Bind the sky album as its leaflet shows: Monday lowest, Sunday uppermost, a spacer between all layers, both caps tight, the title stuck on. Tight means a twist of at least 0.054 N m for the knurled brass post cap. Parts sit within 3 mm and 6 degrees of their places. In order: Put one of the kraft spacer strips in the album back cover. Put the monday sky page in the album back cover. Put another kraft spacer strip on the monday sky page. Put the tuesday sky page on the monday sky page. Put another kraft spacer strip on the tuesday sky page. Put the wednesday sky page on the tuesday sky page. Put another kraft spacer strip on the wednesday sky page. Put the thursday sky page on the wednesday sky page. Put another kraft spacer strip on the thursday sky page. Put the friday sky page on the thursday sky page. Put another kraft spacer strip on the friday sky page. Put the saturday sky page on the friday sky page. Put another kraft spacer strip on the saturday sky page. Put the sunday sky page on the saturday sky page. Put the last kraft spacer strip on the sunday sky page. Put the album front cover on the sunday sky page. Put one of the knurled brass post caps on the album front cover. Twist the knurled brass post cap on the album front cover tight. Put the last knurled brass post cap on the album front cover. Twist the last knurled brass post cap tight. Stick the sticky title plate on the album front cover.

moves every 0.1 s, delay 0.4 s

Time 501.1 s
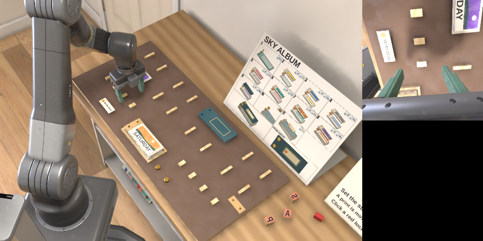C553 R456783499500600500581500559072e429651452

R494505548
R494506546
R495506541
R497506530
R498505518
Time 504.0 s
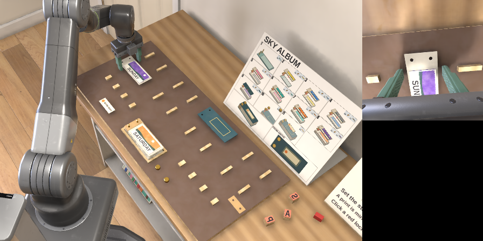C553 R451795542500600500581500559072e426675477

hold
R500496499500500500494
R500489498
R501481492
R502477482
R505478470
R507483459
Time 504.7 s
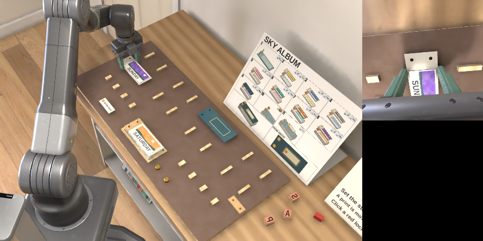C553 R451794542500600500581500559057e426675476

R508488452
R509493450
R509496450
R509498450
R509499450
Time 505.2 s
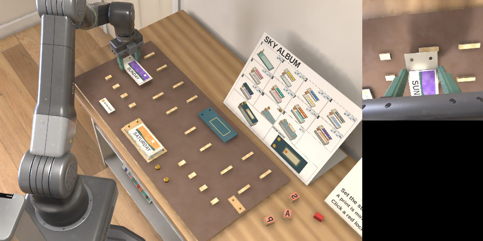C553 R454784528500600500581500559057e428660463

R509499449
R508500449
R508501450
R508501450
R509501450500501500500
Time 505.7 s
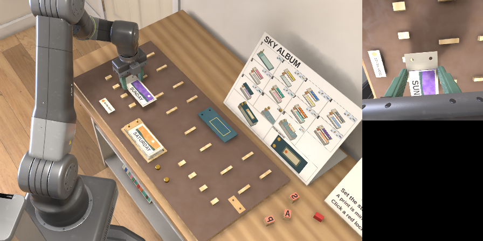C553 R459782501500600500581500559057e431649450

R509501451
R508501453
R506501461
R504501473
R502501485
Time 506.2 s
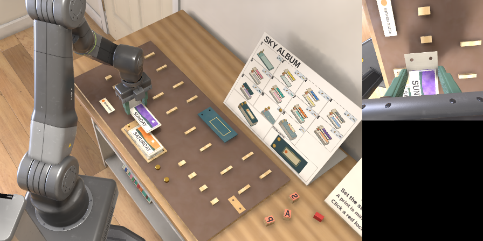C553 R463783474500600501581500558057e434643438

R501500494
hold
hold
hold
R499499499
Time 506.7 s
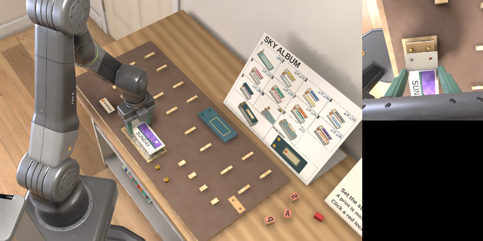C553 R466784458500600500581500558057e436641434

R497500502
R494502506
R493504508
R495505506
R497504503
R498504501
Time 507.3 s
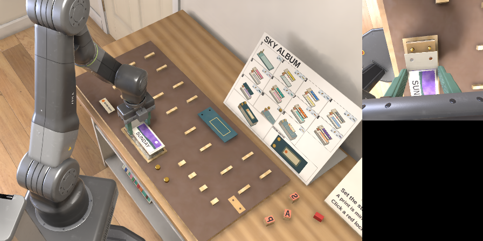C553 R465784459500600500581500558057e436641434

R499504500
R500504499
R500505499
R500507499
R499507499
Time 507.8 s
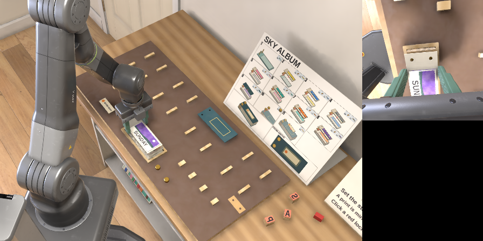C553 R463787462500600500581500558057e436643437

R499504499
R500502499500500500515
hold
hold
hold
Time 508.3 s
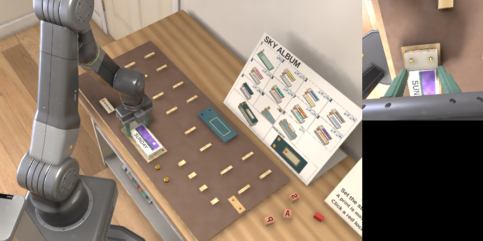C553 R463790462500600500581500558057e437645441

hold
hold
hold
hold
R502493497
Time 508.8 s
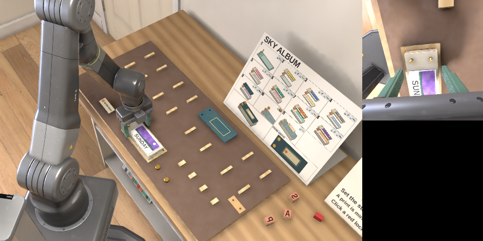C553 R464790462500600500581500558072e437645441

R507487493500499500500
R517485484500493500500
R528487476500487500500
R535490470500481500500
R538494468500478499500
R539496467500477499500
R540497467500476499500
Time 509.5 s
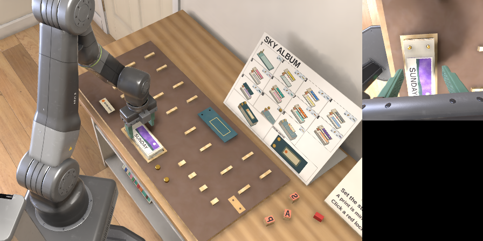C553 R471785455500600500575500566072e440642433

R540499467499476499500
R539500466499476499500
R540500467500476500500
R540501467500477500500
R539502467499477499500
